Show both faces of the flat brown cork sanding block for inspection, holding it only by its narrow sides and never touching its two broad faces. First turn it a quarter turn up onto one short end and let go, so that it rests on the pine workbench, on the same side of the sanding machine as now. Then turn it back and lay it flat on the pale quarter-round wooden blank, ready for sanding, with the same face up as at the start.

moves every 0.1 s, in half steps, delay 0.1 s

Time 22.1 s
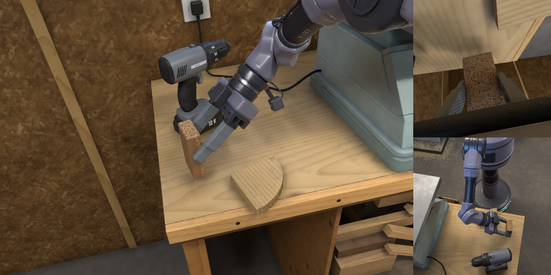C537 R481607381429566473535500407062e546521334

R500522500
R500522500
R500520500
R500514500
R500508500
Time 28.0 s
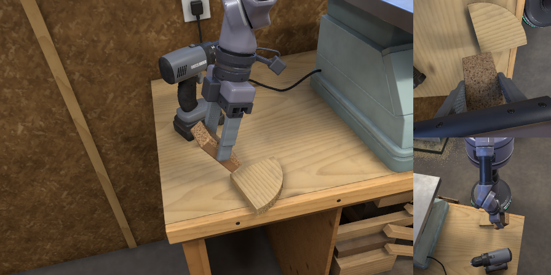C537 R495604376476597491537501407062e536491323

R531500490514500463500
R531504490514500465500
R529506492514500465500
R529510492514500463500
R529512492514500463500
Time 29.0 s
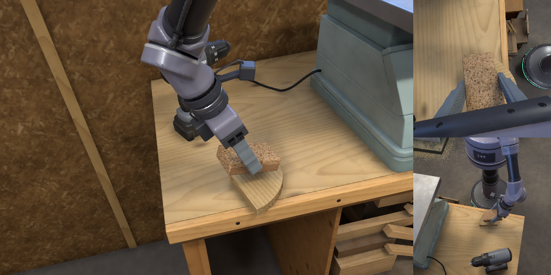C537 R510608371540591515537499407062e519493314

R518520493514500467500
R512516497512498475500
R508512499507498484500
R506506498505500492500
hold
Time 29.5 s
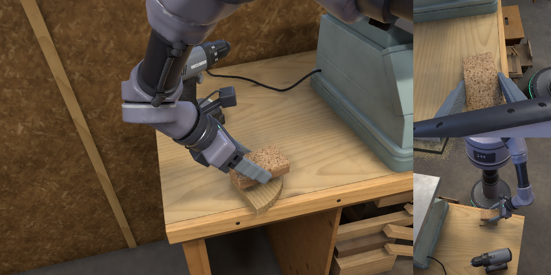C537 R514613370560577524537500407062e511504312

hold
R500510500
R500520500
R500524500
R500522500
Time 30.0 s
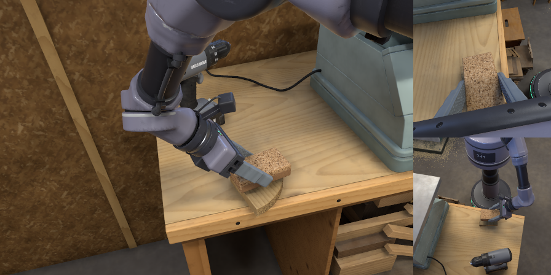C537 R515615370561575524537500407062e510507312

R500518500
R500512500
R500506500
R500506500500500500500
hold
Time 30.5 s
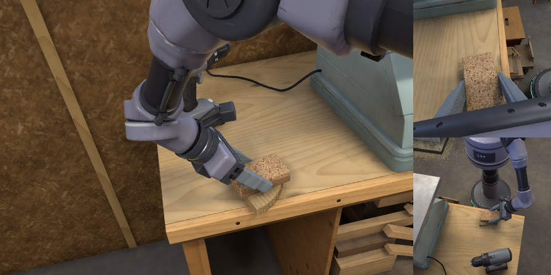C537 R515619370561575524537500407062e510510313

hold
R500506500500500500540
R500506500500500500540
R500504500502500500540
R500504500502500502540
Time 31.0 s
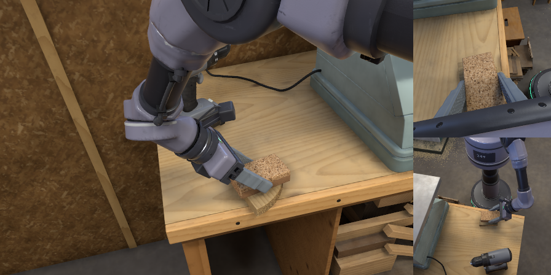C537 R515619370561575524537499407062e510510313

R500506500500500502540
R502502500500500500530
hold
hold
hold
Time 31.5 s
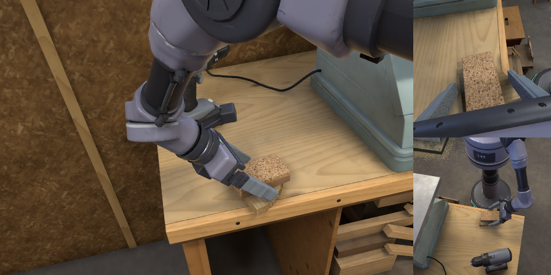C537 R515620370561576524537500407102e510510313

hold
R496492498
R486480495
R477458490
R467430486
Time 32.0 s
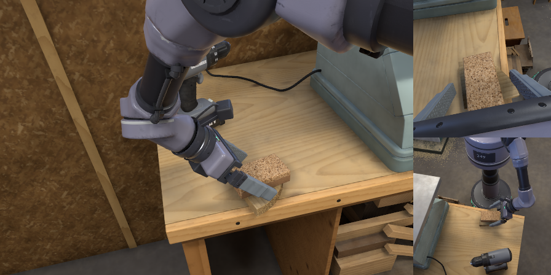C537 R513616369561576524537500407110e510509312

R465412486
R469404488
R477418488
R485442491
R492466495
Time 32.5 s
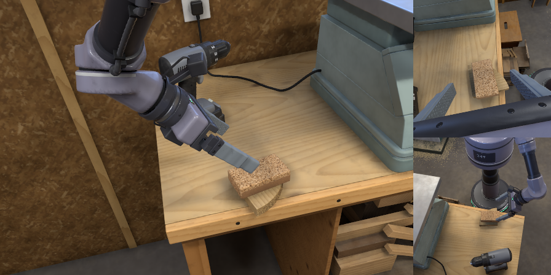C537 R505594366560576525537500407110e509495306

R496486500
hold
hold
hold
hold
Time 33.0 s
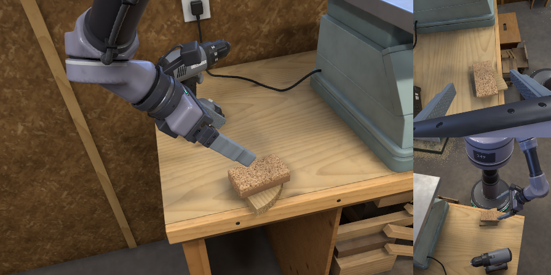C537 R504591365561576524537500407110e509493305

hold
hold
hold
hold
hold
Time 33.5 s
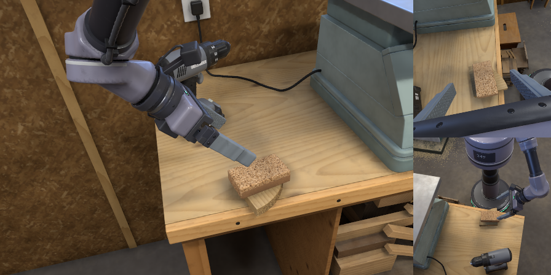C537 R504591365561576524537500407110e509493305

hold
hold
hold
hold
hold
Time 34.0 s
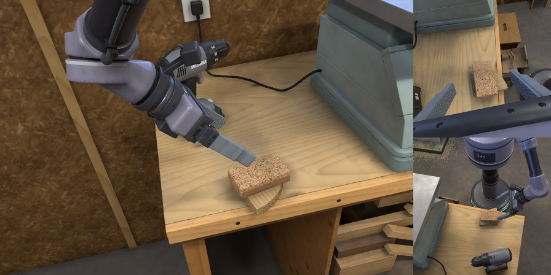C537 R504591366561576524537500407110e509493305

done
